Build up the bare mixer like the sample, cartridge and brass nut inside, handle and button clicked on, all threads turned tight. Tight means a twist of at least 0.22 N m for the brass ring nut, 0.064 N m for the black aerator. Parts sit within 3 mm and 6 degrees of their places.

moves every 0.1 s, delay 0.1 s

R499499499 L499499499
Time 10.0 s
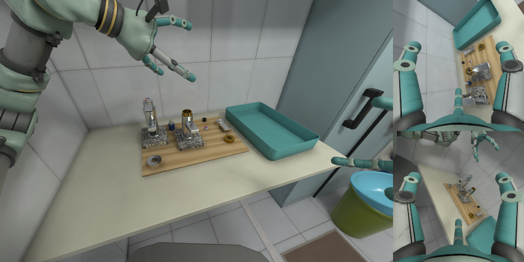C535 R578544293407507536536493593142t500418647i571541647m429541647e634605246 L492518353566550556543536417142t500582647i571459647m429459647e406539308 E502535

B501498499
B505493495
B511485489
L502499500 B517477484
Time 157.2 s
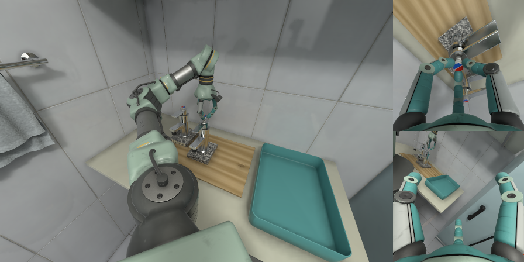C535 R595544177503507600600493497142t500418647i571541647m429541647e570606108 L514584395500600500451500413018t500516646i515492646m485491647e461555362 E572535

hold
L502500498500498500500
L502502498500497500500e495499497
L502505498e495498498
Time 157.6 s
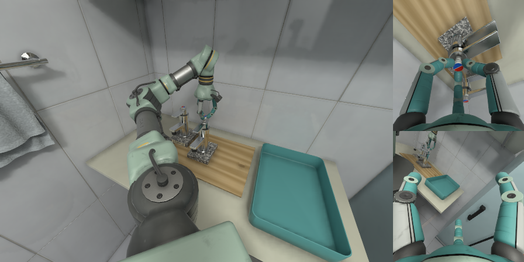C535 R595544177503507600600493497142t500418647i571541647m429541647e570606108 L514585395500600500451500413018t500516646i515491647m485490647e461555362 E572535

L502508498e493498497
L502507498
L501505499
L501504500
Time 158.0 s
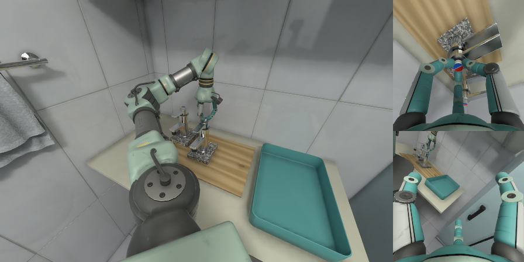C535 R595544177503507600600493497142t500418647i571541647m429541647e570606108 L514587394500600500453500412018t500516646i515491647m485490647e460554361 E572535

L501504500
hold
hold
hold
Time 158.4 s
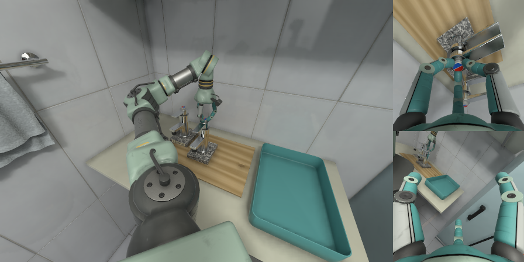C535 R595544177503507600600493497142t500418647i571541647m429541647e570606108 L514589395500600500453500412018t500516646i515491647m485490646e459555361 E572535

hold
Lt500496498i494502497m506504497
Lt500501500i499500500m501500500
Lt500502500i501499500m499499500
Lt500503500i502499500m498499500
Lt500503500i503499500m498499500
hold
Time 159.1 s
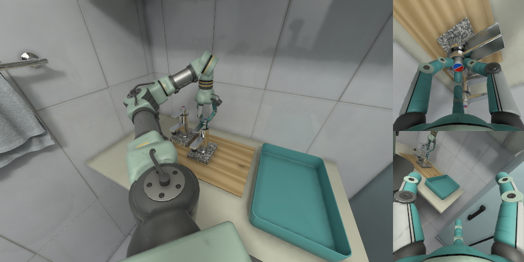C535 R595544177503507600600493497142t500418647i571541647m429541647e570606108 L514589395500600500453500412023t500519646i517490647m483489647e459555361 E572535

L502499499
Lt500501500
L502497499m499501500
L502494499
L502491500
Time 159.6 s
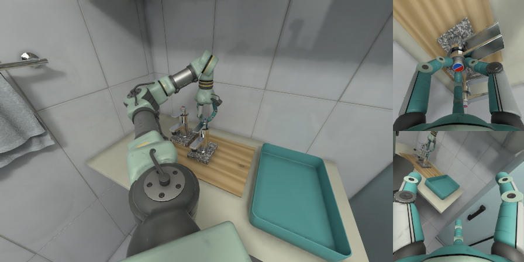C535 R595544177503507600600493497142t500418647i571541647m429541647e570606108 L514588395500600500453500412026t500521646i518490647m482489647e459555361 E572535

L502490500
L501491500
hold
hold
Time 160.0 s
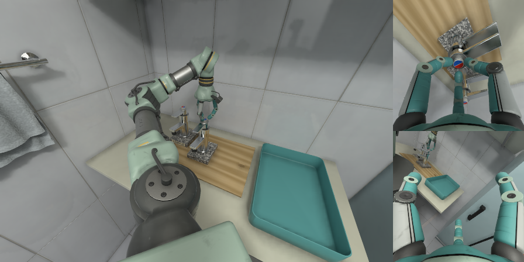C535 R595544177503507600600493497142t500418647i571541647m429541647e570606108 L514585395500600500453500412026t500521646i519490647m481489647e460554361 E572535

L502499499
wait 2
Lt500492500i495503500m508504500
Lt500490500m510505500
Lt500495500i495503499m505503499
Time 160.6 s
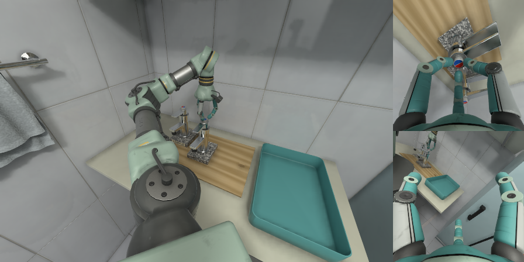C535 R595544177503507600600493497142t500418647i571541647m429541647e570606108 L514585395500600500453500412020t500517647i517491647m484491647e460554361 E572535

Lt500496500i494503499m505503499
Lt500499500i498501499
Lt500494497i493504496m508505496
Lt500499500i498501500m501501500
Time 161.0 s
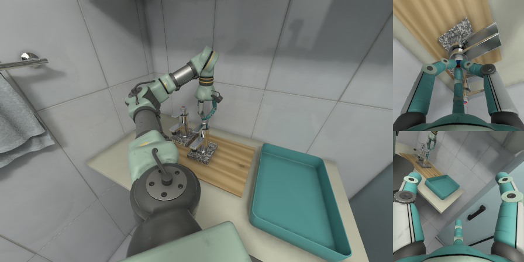C535 R595544177503507600600493497142t500418647i571541647m429541647e570606108 L514585395500600500453500412008t500512647i511494646m491494646e460554361 E572535

Lt500495497i494503497m506504496
Lt500490495i488507493m512507492
Lt500501501i501500501m498499501
L501500499t500501501i500500501m500500501
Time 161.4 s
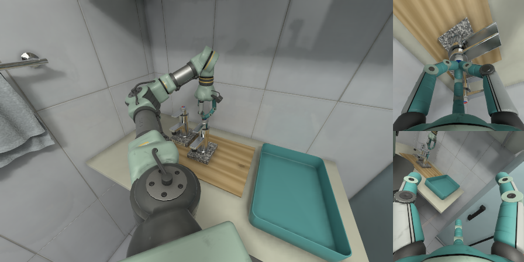C535 R595544177503507600600493497142t500418647i571541647m429541647e570606108 L514585395500600500453500412000t500508645i507496644m494497644e460554361 E572535

L501503500m501500500
L501507500t500501501i501499501m498499501
L501510500
L501512499i501499501
L502517500m497499502
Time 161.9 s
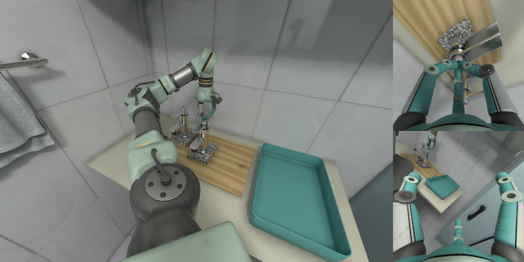C535 R595544177503507600600493497142t500418647i571541647m429541647e570606108 L514587395500600500453500412001t500508645i508495645m493496645e460554361 E572535

L502518501499500501500t500503502i502500502m497499502
L502518501t500504502
L502514502t500501501i500502500m500501500
L502508502t500498499i495504498m505504498
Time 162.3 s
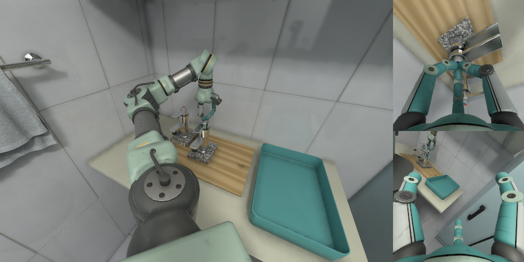C535 R595545178503507600600493497142t500418647i571541647m429541647e571606110 L514587397502600501454502411001t500507645i508494645m493494645e460555363 E572535

L502501501t500494497i491507495m509507495
L502494501t500490495i487509491m513509491
L502490501
Lt500491496i489506493m511507493
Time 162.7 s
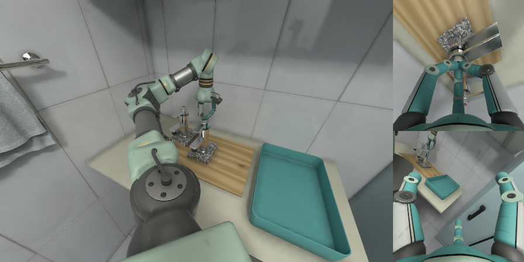C535 R595544178503507600600493497142t500418647i571541647m429541647e571606108 L514587396500600500453500412000t500507644i506496644m494497644e460554362 E572535

Lt500504502i503498503m497498503
hold
L501498498
hold
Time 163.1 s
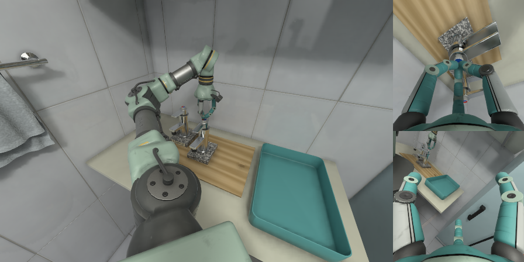C535 R595544177503507600600493497142t500418647i571541647m429541647e570606108 L514585395500600500453500412003t500510646i508495646m492495646e461553362 E572535

Lm499500500
L502497500t500506500i505497500m494497500
L501488499t500514500i513493500m487493500
L501478498503502500500t500521500i519489500m481489500
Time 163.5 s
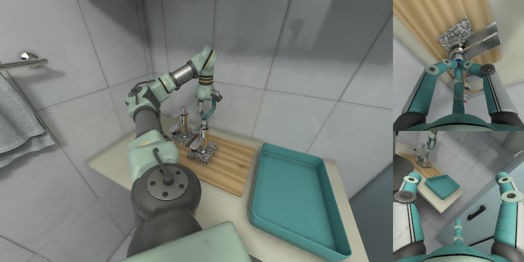C535 R595544177503507600600493497142t500418647i571541647m429541647e570606108 L514584395500600500453500412010t500514646i511494647m489494647e461553361 E572535

L501467494513506498500t500525500i523487500m477487500e489486494
L501461491525512498500t500525500i523487500m477487500e474483487
L499460486537518498500e461483480
L499463483544522499500t500508500e459493478
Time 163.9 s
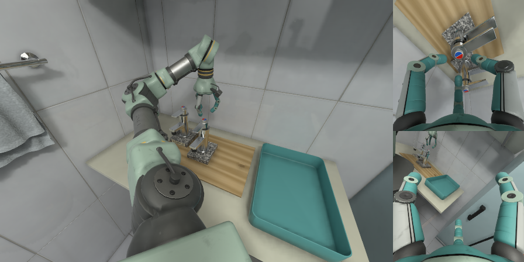C536 R595544177503507600600493497142t500418647i571541647m429541647e570606108 L514575394502599514448513416061t500540647i533481647m467481647e458549360 E572535

L499468483545522501500
R502501499 L500473486541518503500m499499500
L501480490532513504500
L502486493522508504500
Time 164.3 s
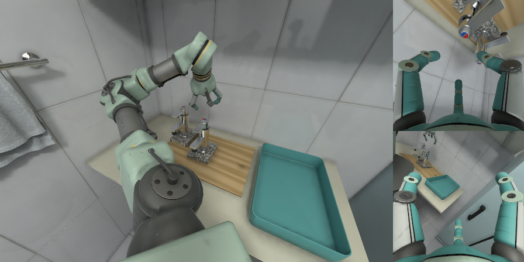C535 R595544177503507600600493497142t500418647i571541647m429541647e571606108 L513562391511578562429550450079t500548647i541476647m459476647e446547353 E572535

L503492495512504503500
L502496497
hold
hold
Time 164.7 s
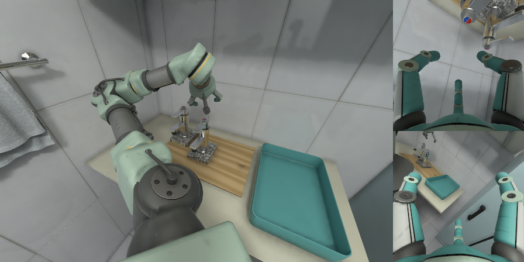C535 R595544177503507600600493497142t500418647i571541647m429541647e571606108 L513558389514564575424556466079t500548647i542476647m459476647e442546351 E572535

hold
hold
hold
hold
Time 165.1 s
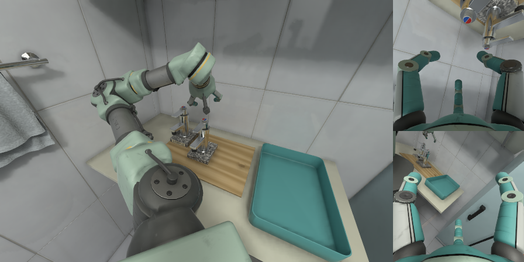C535 R595544177503507600600493497142t500418647i571541647m429541647e571606108 L513558389514564575424556466079t500548647i542476647m459476647e442546351 E572535

hold
hold
hold
hold
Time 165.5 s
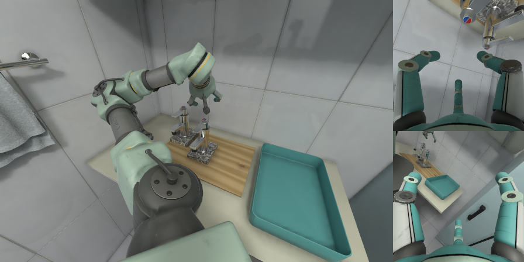C535 R595544177503507600600493497142t500418647i571541647m429541647e571606108 L513558389514564575424556466079t500548647i542476647m459476647e442546351 E572535

done
